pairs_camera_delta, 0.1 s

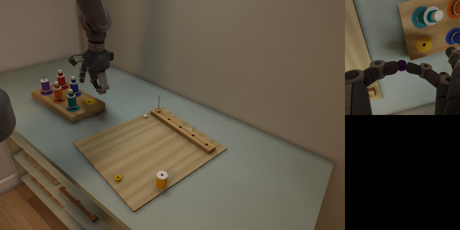R -304 -107 1001, -16 78 61, -57 -57 58, 13, tips 0 -20 158, 30 95 176, 0 16 160, -30 97 176. Base. Camera 606, 8 -84 -53

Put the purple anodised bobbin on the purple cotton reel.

position x=-51 y=-21 z=+13 rotation rx=+0.1 ry=+0.4 rz=+0.2 grip=-13 thumb thumb_x=+0 thumb_y=+3 thumb_z=-1 index index_x=+0 index_y=+0 index_z=+0 middle middle_x=+0 middle_y=-6 middle_z=-3 ring ring_x=+0 ring_y=+0 ring_z=+0 | base forward=+0 left=+0 turn_left=+0.0
